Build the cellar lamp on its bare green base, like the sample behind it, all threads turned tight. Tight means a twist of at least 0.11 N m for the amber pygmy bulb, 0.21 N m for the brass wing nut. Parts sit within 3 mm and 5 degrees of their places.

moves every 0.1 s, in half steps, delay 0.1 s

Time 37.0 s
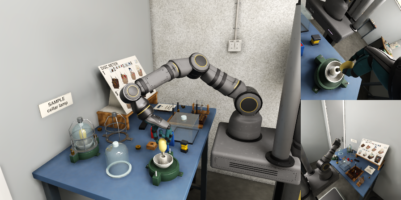C519 R509601416500600500594500467014t514521605i513558605m505538553e548541462

Rt500511497e515474465
R501498502e517474458
Re518474455
Re517478453
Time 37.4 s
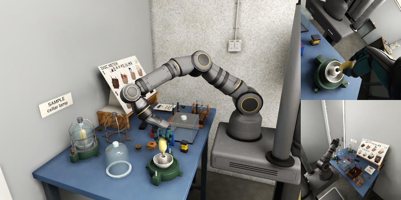C519 R509601416501600500594500467014t513521605i513558605m505538553e551537456

Re517482453
Re515486458
hold
hold
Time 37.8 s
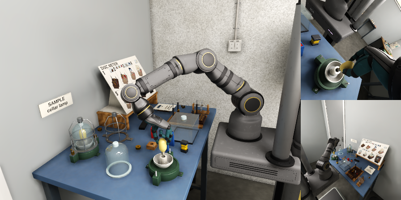C519 R509601416500600500594500467014t513521605i513558605m505538553e553535450

hold
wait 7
R501498504
R502500506
R500502506
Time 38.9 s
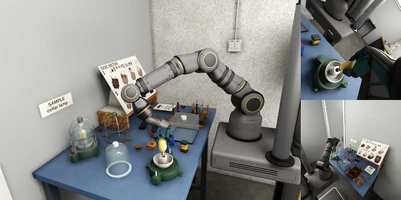C519 R509601417500600500594500467014t513521605i513558605m505538553e553534449

R500506506
R499510504
R501514502
R501514502
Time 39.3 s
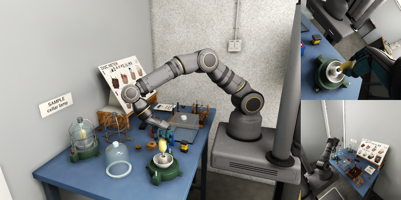C519 R509602417500600500594500467014t513521605i513558605m505538553e553535449

R501514502
R501514502
R501514502
R501512502
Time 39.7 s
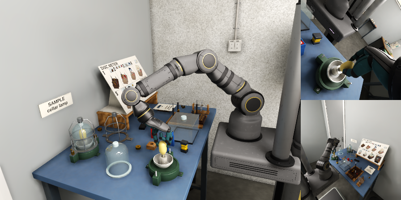C519 R509605417500600500594500467014t513521605i513558605m505538553e552535449

hold
R501504502
hold
hold
R501498502
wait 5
R501500502500526500500t500513497i501489497
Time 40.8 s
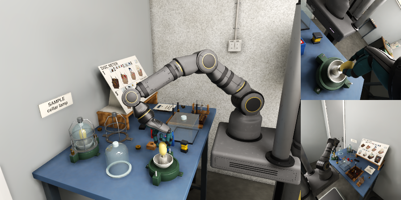C519 R509605417500600500594500467014t513521604i513558605m505538553e552535449

R501500502500558500500t500514497i501488497
R503500501500596500500i501487497
R503500501500622500500t502514497
R503500501498640501500
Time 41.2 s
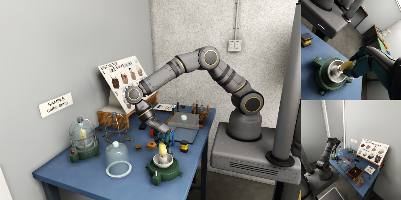C519 R509605417500600500573500431014t512520605i513557605m505538553e557530453

R503500501498648501500t502514496
R502500499498650501500
R500500500499650498500
R500500500499650498500
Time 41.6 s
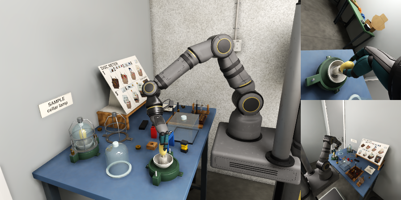C519 R509605416500600500499500400015t512520604i512557605m505538552e573520455

R501500502499646498500
R501500502500626500500
R501500502500602500500
R501500502501586502500
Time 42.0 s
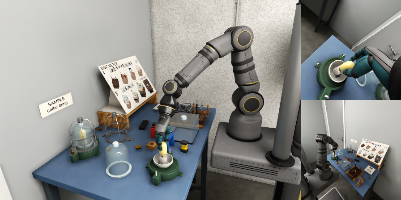C519 R509605416501600500432500427014t512521604i512558605m505538552e588515452

R501502502501576502500
R500500500501566502500
R500500500500558500500
R500500500500550500500
